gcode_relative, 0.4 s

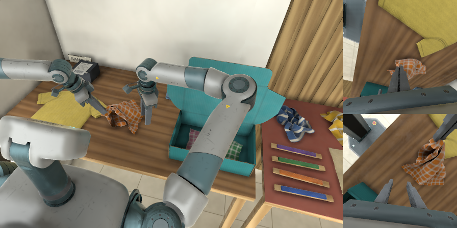R 549 -29 105, 1 8 -100, 81 59 6, 48. L 527 164 116, 23 -38 -90, 80 60 -4, 2. Base. Camera -125 -287 840, 70 15 -70, 24 -97 3

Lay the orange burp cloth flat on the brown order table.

T1 G91 G1 X4.1 Y25.5 Z-21.3 A-0.6 B1.6 C-14.3 S48.5
T2 G91 G1 X0.3 Y1.3 Z-0.9 A-1.4 B-0.6 C-2.5 S0.0
